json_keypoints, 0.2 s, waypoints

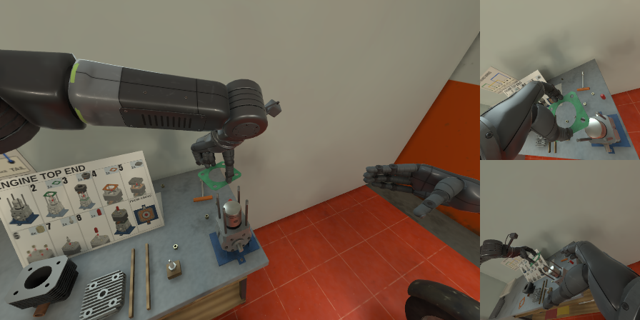R 281 -357 372, 0 99 -17, 100 -1 -7, 96, tips 15 -12 123, 21 106 124, 4 106 125, -13 107 122, -28 104 102. L 440 -16 331, -1 1 -100, -84 -55 0, 64, tips 14 -6 125, 23 -84 126, 6 -87 126, -10 -43 56, -22 -42 51. Base. Camera 76 -17 638, 79 -12 -61, -15 -99 0
{"right": {"points": [280.3, -474.9, 392.1, 222.7, -355.9, 375.5, 338.5, -357.5, 367.8], "thumb": [15.0, -12.1, 123.1], "index": [21.1, 105.7, 124.2], "middle": [4.0, 106.3, 125.3], "ring": [-12.5, 106.7, 121.6], "little": [-28.1, 104.4, 102.2]}, "left": {"points": [441.1, -17.5, 451.3, 405.0, -38.9, 331.2, 475.7, 7.2, 331.4], "thumb": [14.2, -6.0, 124.6], "index": [23.5, -83.8, 125.5], "middle": [6.4, -86.9, 125.5], "ring": [-10.0, -42.9, 55.9], "little": [-22.0, -42.0, 50.8]}, "base": [0.0, 0.0, 0.000]}

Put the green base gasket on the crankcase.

{"right": {"points": [280.2, -475.0, 392.2, 222.6, -355.9, 375.7, 338.3, -357.6, 367.9], "thumb": [14.9, -12.0, 123.1]}, "left": {"points": [432.1, -35.4, 428.2, 399.9, -47.8, 308.1, 463.3, -19.3, 308.3], "thumb": [15.6, -22.1, 124.0], "index": [22.6, -75.9, 125.2], "middle": [6.3, -79.8, 124.8], "ring": [-10.3, -42.3, 56.2], "little": [-21.6, -42.0, 50.7]}, "base": [0.0, -0.1, 0.000]}
